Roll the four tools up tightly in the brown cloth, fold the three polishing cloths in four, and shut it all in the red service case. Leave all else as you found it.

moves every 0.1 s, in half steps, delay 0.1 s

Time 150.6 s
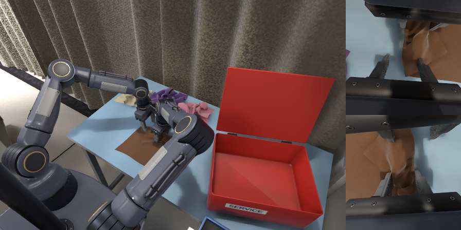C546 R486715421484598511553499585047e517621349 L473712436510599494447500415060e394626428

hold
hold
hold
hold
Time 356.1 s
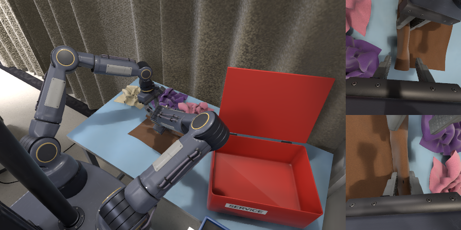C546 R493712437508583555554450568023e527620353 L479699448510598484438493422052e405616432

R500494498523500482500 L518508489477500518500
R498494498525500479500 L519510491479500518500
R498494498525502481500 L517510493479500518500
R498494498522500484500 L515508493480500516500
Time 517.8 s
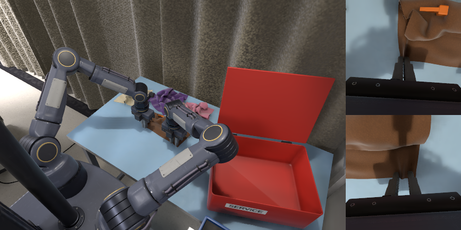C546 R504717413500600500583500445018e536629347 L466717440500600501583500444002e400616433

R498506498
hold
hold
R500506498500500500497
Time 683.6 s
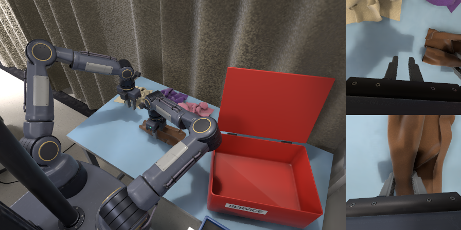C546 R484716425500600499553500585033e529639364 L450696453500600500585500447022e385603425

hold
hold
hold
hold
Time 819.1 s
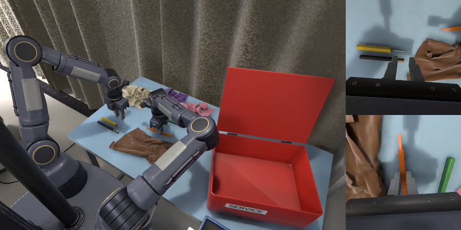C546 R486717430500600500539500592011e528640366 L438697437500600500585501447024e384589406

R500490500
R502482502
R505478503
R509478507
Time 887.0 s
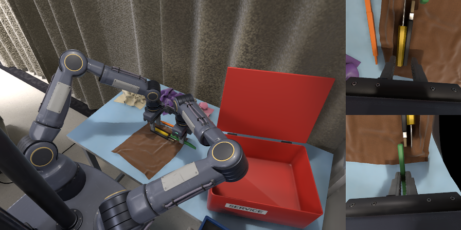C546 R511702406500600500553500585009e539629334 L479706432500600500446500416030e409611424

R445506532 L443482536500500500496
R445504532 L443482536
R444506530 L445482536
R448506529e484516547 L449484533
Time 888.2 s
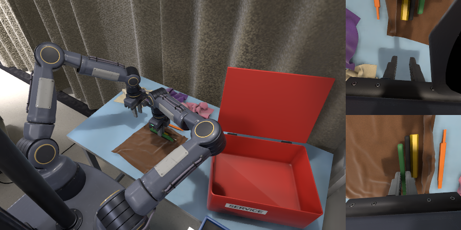C546 R488708421500600500553500585009e529634356 L458701446500600500446500416026e391606425

hold
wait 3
L502498498
hold
hold
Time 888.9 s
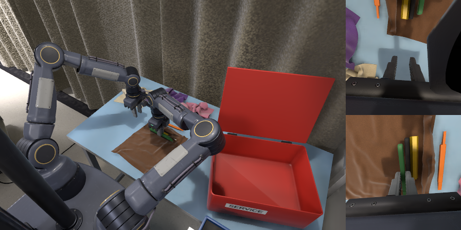C546 R488708421500600500553500585009e529634357 L458701447500600500446500416026e391606425

hold
R498504500
R496508501
R496510501
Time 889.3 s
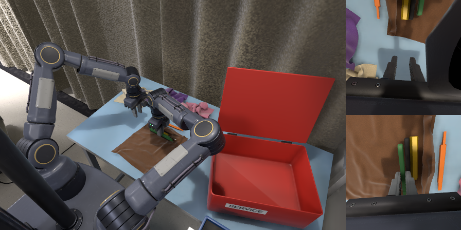C546 R487709421500600500553500585009e529634357 L458701447500600500446500416026e391606425

R496508501
R496506501
hold
hold
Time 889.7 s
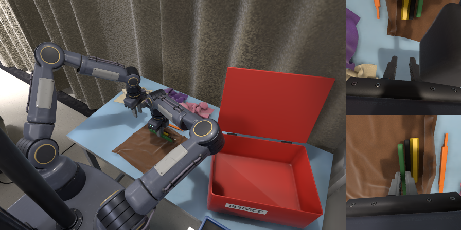C546 R487711421500600500553500585009e529635358 L458701447500600500446500416026e391606425

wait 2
R500500498
R500504498
R500506498
R500506498500502502500
R500506498
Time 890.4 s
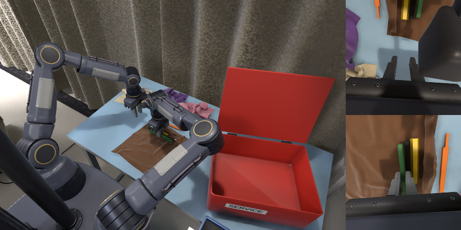C546 R487712421500600500554500584009e529635358 L458701447500600500446500416026e391606425

R500506498
R500506498
R500506498
R500506498
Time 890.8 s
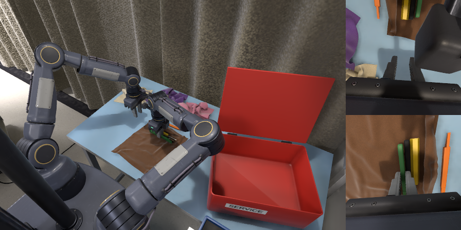C546 R487713421499600500554500584009e529636358 L458701447500600500446500416026e391606425

hold
R500498498
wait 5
R500500500500500500507
hold
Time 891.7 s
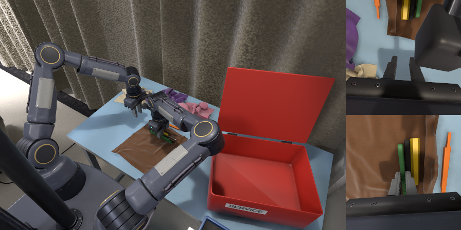C546 R487713421499600500554500584009e529636358 L458701447500600500446500416026e391606425

hold
hold
hold
hold
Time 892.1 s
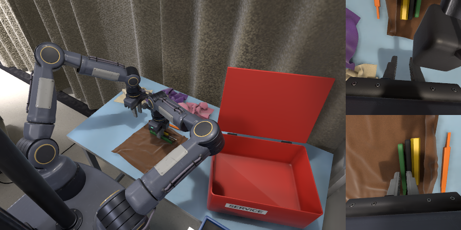C546 R487713421499600500554501584016e529636358 L458701447500600500446500416026e391606425

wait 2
R500496498
R500492498502498500504
R497486496
R498482498500500498505
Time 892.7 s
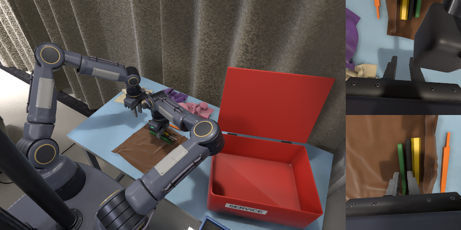C546 R487713421499600500553500585016e529635357 L458701447500600500446500416026e391606425

R500480502500500498500
R506480509
R516484522500496500500
R523488537500496500503
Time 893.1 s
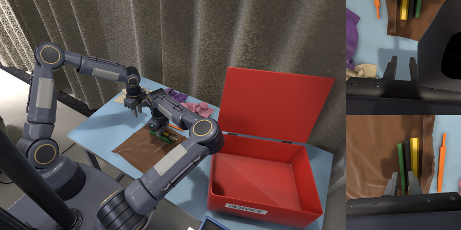C546 R488709423500600500553500585021e528634358 L458701447500600500446500416026e391606425

R531492547500496500500
R533494551500496500500e488522526
R533498551500496500500e487526529
R531502547502496500500e486524527
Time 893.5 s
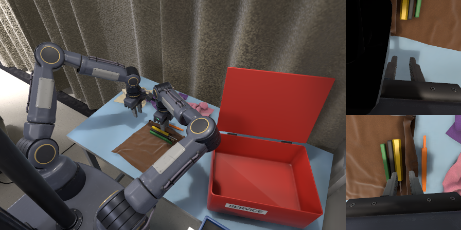C546 R494708433500600500550500586024e526638363 L458701447500600500446500416026e391606425

R523508537e488520522
R517514526
R509520515
R505522507500498500500
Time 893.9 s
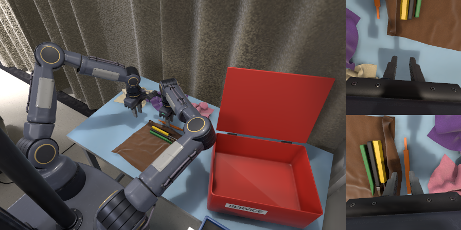C546 R499710440500600500549500587024e524641367 L458701447500600500446500416026e391606425

R503520504
R502518502
R500516498
R500514498
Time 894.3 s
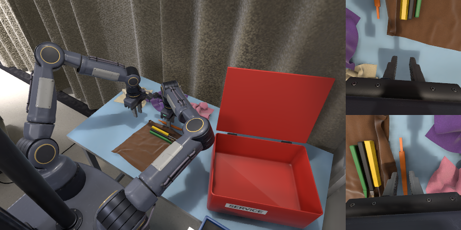C546 R499714441500600500548500588024e524643367 L458701447500600500446500416026e391606425

R500510498
R500506498
hold
hold
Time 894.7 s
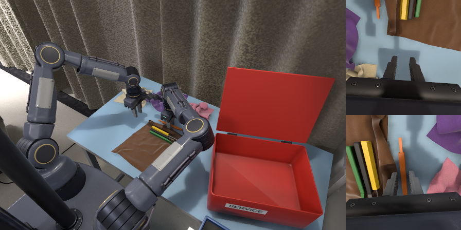C546 R499717441500600500548500588024e524644368 L458701447500600500446500416026e391606425

hold
R500498498500500500497
hold
R498498498500500500497
hold
R500498498500500500497
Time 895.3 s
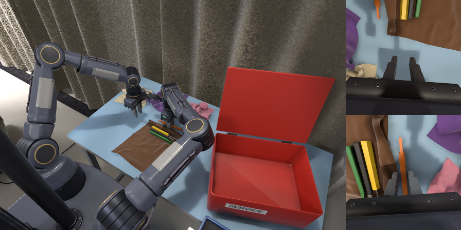C546 R499717441500600500548500588021e524644368 L458701447500600500446500416026e391606425

hold
R500500498502500500497
hold
R500498498500500498497
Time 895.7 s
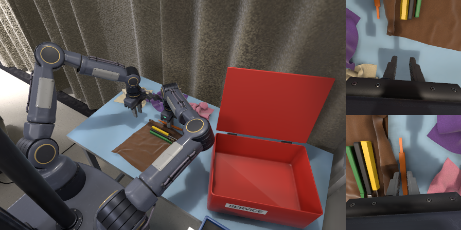C546 R499717441500600501548499588015e524644367 L458701447500600500446500416026e391606425

hold
R498498498500500500497
hold
hold
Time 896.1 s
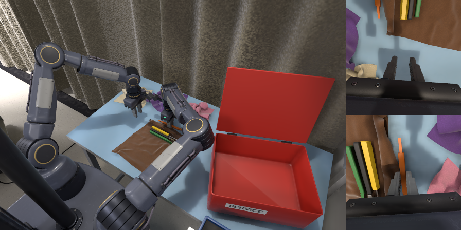C546 R499716441500600500548500588011e524644368 L458701447500600500446500416026e391606425

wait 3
R500496498
R500492498
R500486500
R500480498500502500500
R500478498
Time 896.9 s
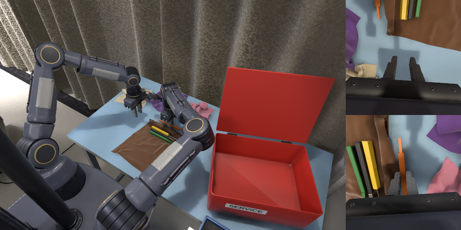C546 R499715441500600500548500588011e524643367 L458701447500600500446500416026e391606425

R500478498
R498480498
R497480496e502500498
R494482491
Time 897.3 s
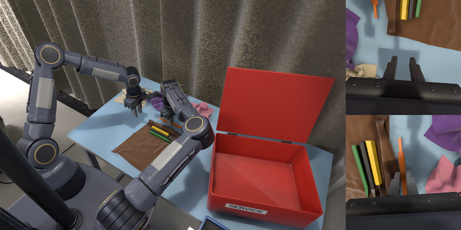C546 R499711441500600500549500587011e523641367 L458701447500600500446500416026e391606425

R494484487
R494488489
R497492492
R497496494
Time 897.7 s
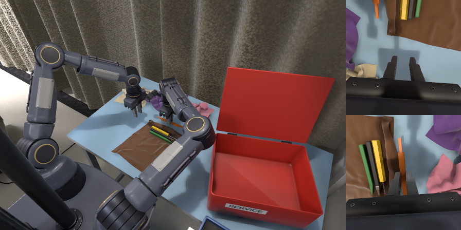C546 R498708439500600500549500587011e524640366 L458701447500600500446500416026e391606425

hold
hold
hold
R494498491
R488498480500502500500
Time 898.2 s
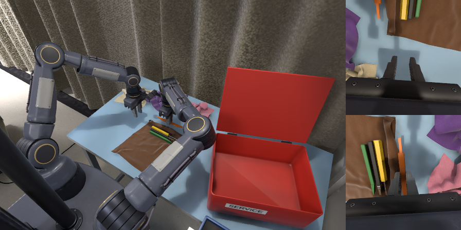C546 R498708439500600500549500587011e524639365 L458701447500600500446500416026e391606425

R482498467500504502500
R476498457500504502500
R472498454500504500500
R472498454498504500500
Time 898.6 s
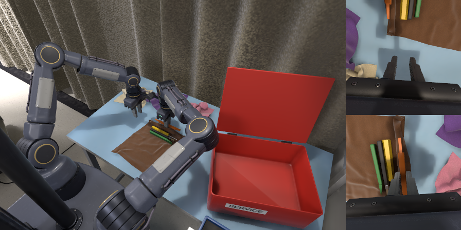C546 R494708432500600500551500586011e527636361 L458701447500600500446500416026e391606425

R474500458498504500500e509494484
R477502463500504500500e510498486
R483506473
R489508484
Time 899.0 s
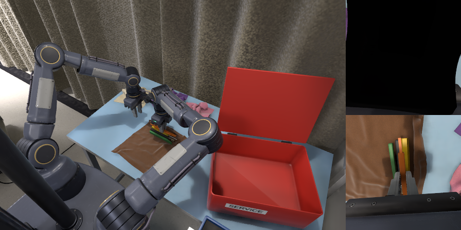C546 R489708424500600500554500584011e529634358 L458701447500600500446500416026e391606425

R494508491
R497506494
hold
hold
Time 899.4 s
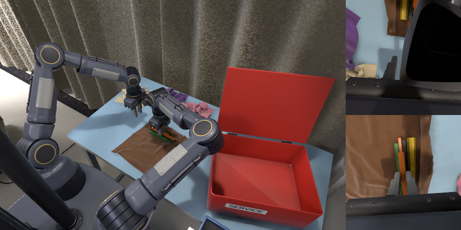C546 R488710423500600500554500584011e529635358 L458701447500600500446500416026e391606425

hold
R498500498
R498502498
R500504498
R500504498
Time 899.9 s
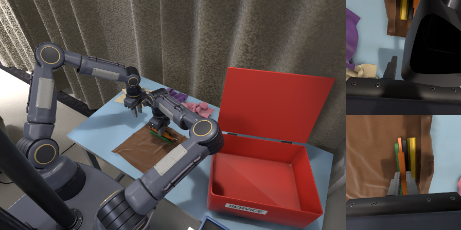C546 R488711423500600500554500584011e529635358 L458701447500600500446500416026e391606425

R500504498
R498504498
R498504498
R500506498
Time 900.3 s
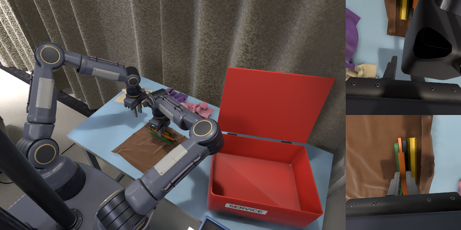C546 R488712423500600500554500584011e529635358 L458701447500600500446500416026e391606425

R500504498
R500504498
hold
R500498498
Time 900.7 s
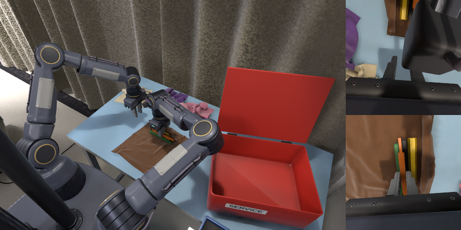C546 R488712423500600500553500584011e529636358 L458701447500600500446500416026e391606425

hold
hold
hold
hold
hold
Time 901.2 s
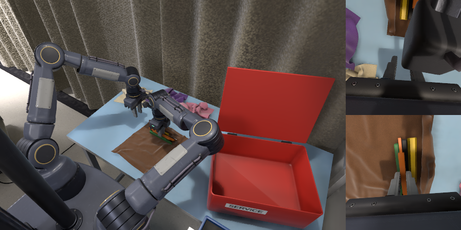C546 R488712423500600500554500584011e529636358 L458701447500600500446500416026e391606425

R498498498500500500506
hold
hold
R500500498
hold
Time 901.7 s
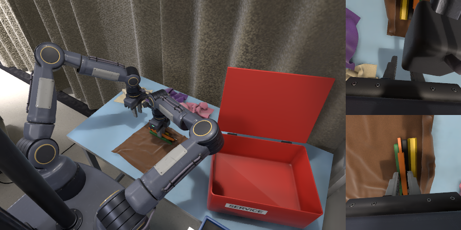C546 R488712423500600500554500584017e529636358 L458701447500600500446500416026e391606425

hold
hold
hold
R500494498 L500498498500500500503
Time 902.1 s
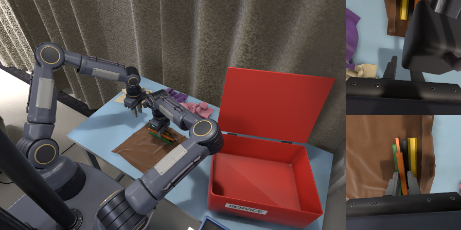C546 R488712423500600500554500584017e529636358 L458701447500600500446500416026e391606425

R500490498500500500503 L500498500500500500504
R500484498 L502500500
R500482498500500500509 L504500501500500500508
R506480497 L506500501
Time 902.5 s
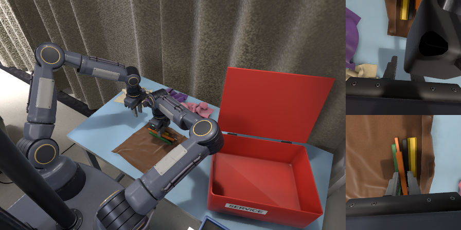C546 R488710423500600500553501584017e529634358 L458701447500600500446500416034e392606425

R516480497502500500516 L508502501500500500505
R533484494 L514504500
R549488491500500500507 L520506500500500500504
R561492489 L522508500
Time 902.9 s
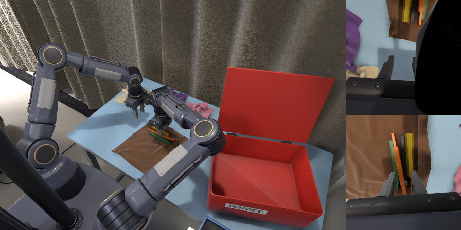C546 R492707422500600500553500585033e530633355 L460702447500600500446500416039e393607426

R567494490500500498507e521506472 L524508500500500500505
R569496490 L525508502
R569496490500500500503 L527508501
R565494491 L524508500
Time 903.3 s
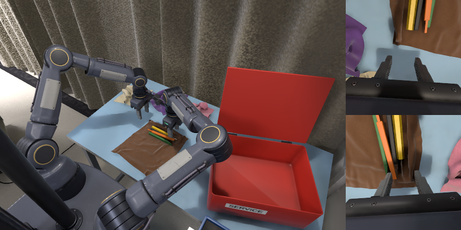C546 R507706420500600500553500585050e535633348 L466704448500600500446500416048e399611427

R559494492 L522508500
R545496492 L514506500
R530498495 L508502501502500500503
R512498498 L504500499
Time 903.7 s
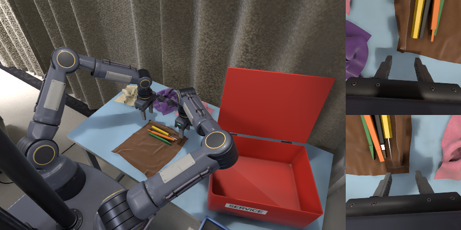C546 R518706419500600500553500585050e537633344 L470705448500600500446500416048e402612428

R504498497
hold
hold
hold
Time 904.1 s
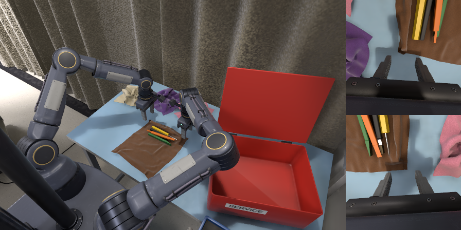C546 R519705419500600500553500585050e537633344 L471706448500600500446500416051e403612428

hold
hold
hold
L496498499
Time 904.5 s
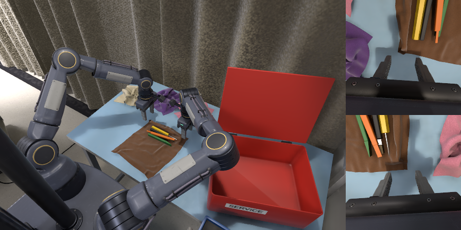C546 R519705419500600500553500585050e537633344 L471706448500600500446500416051e403612428

hold
L498498500
hold
hold
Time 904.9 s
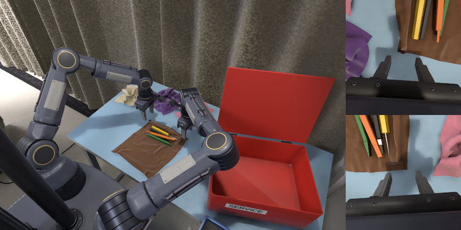C546 R519705419500600500553500585050e537633344 L470705448500600500446500416051e403612428

hold
hold
hold
hold
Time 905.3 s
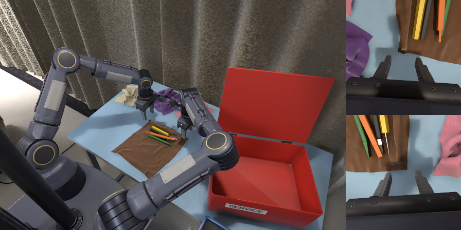C546 R519705419500600500553500585050e537633344 L470705448500600500446500416051e403612428

hold
hold
hold
R490498500500500500508 L496498499500500500495
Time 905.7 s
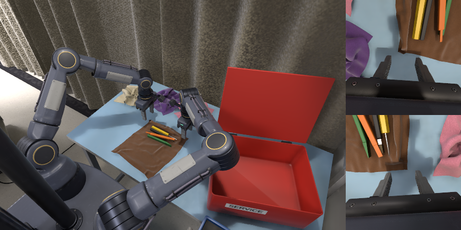C546 R519705419500600500553500585050e537633344 L470705448500600500446500416051e403612428

R480498501500500500516e497506509 L492498501
R466496502e496504511 L485498507500500500493
R454496502500500500521e491500518 L481496509
R444496504e487496520 L479496510498498498500
